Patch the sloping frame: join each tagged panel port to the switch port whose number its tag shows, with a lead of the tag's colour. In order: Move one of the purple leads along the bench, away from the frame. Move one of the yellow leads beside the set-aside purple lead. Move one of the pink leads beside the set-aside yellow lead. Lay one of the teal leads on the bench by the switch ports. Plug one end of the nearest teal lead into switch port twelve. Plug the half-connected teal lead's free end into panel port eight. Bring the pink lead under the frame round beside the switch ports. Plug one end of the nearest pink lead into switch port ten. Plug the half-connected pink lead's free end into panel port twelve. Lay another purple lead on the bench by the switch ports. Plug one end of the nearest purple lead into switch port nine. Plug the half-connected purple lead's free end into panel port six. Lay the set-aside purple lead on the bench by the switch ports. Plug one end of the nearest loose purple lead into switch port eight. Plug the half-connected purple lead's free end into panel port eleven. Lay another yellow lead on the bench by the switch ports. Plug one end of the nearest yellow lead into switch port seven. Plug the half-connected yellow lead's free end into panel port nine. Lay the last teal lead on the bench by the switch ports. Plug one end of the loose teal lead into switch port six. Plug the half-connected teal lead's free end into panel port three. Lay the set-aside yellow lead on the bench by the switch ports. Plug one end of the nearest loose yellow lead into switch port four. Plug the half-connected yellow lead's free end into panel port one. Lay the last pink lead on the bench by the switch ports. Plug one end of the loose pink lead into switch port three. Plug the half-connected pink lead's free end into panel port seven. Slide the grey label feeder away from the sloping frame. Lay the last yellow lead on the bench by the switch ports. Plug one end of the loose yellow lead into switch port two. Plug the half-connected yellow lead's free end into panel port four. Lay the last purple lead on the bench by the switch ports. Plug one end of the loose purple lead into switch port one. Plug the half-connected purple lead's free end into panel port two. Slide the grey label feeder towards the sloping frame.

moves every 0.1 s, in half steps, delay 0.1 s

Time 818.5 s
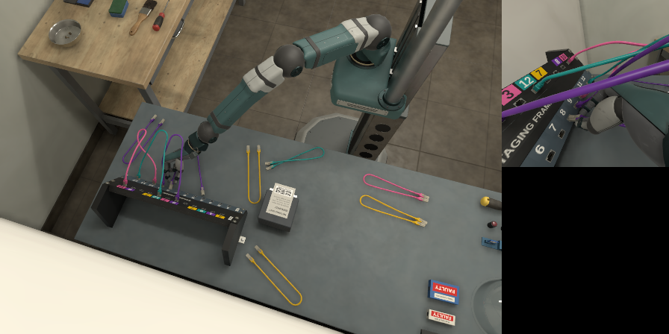C568 R414795357481567428405507531000t514536625i516558626m506545563e521718424

R496498495513494494500
R496496495515492491500
R496496495515492491500
R496496495514492491500
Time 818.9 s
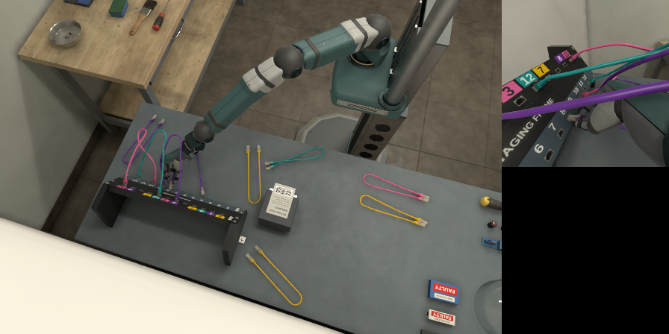C568 R414795357487573433404509528000t514536625i516558626m506545563e520720424

R496496495514492491500
R497498493512492492500
R498498492509494496500
R498498492505496497500
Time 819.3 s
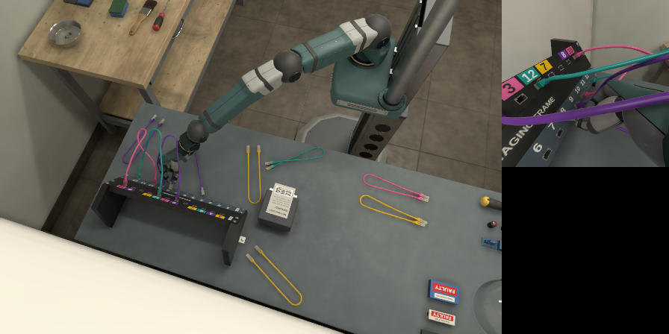C568 R414795356493579439404511525000t514536625i516558626m506545563e520725424

R500500491
R500500491
R501500488
hold
